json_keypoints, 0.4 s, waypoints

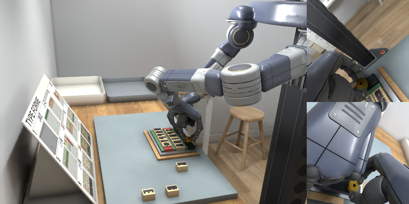R 397 -50 69, 7 -2 -100, 97 -24 7, 20, tips 14 27 124, 24 64 125, 6 62 126, -10 43 56, -22 42 51. L 397 51 68, -2 1 -100, 99 -12 -2, 21, tips 14 -27 124, 24 -63 127, 6 -62 126, -10 -43 56, -22 -42 51. Base. Camera 756 858 518, -25 -90 -35, -97 26 3
{"right": {"points": [388.7, -48.3, 188.7, 377.5, -45.3, 67.6, 416.5, -55.0, 70.5], "thumb": [14.3, 27.5, 124.3], "index": [23.8, 64.0, 125.0], "middle": [6.3, 61.6, 125.7], "ring": [-10.4, 43.1, 55.7], "little": [-22.0, 41.6, 51.0]}, "left": {"points": [399.6, 50.2, 188.4, 417.4, 48.3, 68.1, 377.2, 53.4, 68.9], "thumb": [14.4, -27.0, 124.2], "index": [24.2, -63.0, 126.5], "middle": [6.2, -62.0, 125.7], "ring": [-9.8, -43.4, 55.6], "little": [-22.0, -41.6, 51.0]}, "base": [0.0, 0.0, 0.000]}

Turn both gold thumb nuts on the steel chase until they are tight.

{"right": {"points": [389.6, -50.0, 195.4, 374.5, -51.9, 74.1, 421.2, -45.6, 77.4], "thumb": [14.3, 24.5, 124.3], "index": [23.8, 66.7, 124.9], "middle": [6.3, 68.4, 125.7], "ring": [-10.4, 41.1, 59.7], "little": [-21.0, 39.6, 54.0]}, "left": {"points": [397.1, 64.2, 194.7, 417.5, 69.5, 74.0, 377.1, 40.9, 76.1], "thumb": [15.4, -25.2, 124.2], "index": [24.0, -69.4, 125.5], "middle": [6.2, -68.7, 124.7], "ring": [-9.8, -41.4, 61.6], "little": [-22.0, -40.6, 54.0]}, "base": [0.0, 0.1, 0.000]}
